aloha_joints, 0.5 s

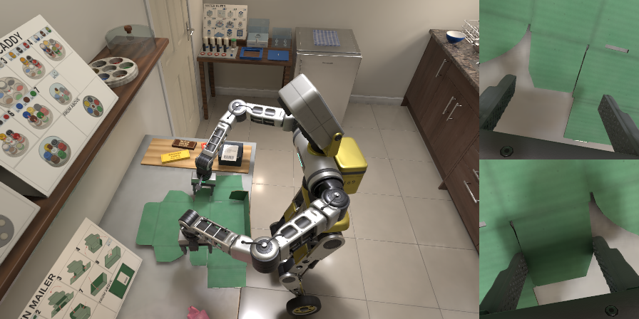R joints 92 26 -115 83 89 -64 -27, 514 -126 19, 12 0 -99, 99 -7 12, 69. L joints 88 35 -97 75 92 -83 -54, 530 210 75, -3 0 -100, -100 5 3, 88. Torso joints 440. Base. Camera 416 799 1156, -6 -70 -71, -100 9 0
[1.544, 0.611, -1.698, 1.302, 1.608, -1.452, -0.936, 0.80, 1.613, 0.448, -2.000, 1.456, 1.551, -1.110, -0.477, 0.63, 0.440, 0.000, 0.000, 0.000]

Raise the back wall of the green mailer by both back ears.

[1.440, 0.597, -1.719, 1.290, 1.528, -1.331, -0.919, 0.80, 1.667, 0.508, -2.115, 1.751, 1.085, -0.995, -0.039, 0.57, 0.440, 0.000, 0.000, 0.000]
